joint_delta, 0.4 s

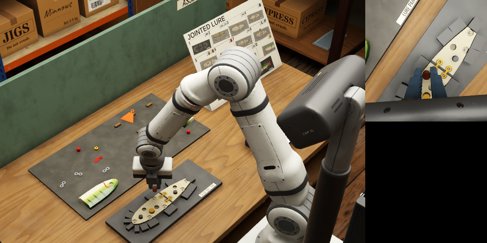R joints -17 22 127 -25 28 88, 478 82 82, 14 -17 -98, -76 -65 1, 13. Torso joints 471. Base. Camera -350 843 1312, 52 -55 -66, -73 -69 0

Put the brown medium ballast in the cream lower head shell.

R453500536478481580496 B500500500
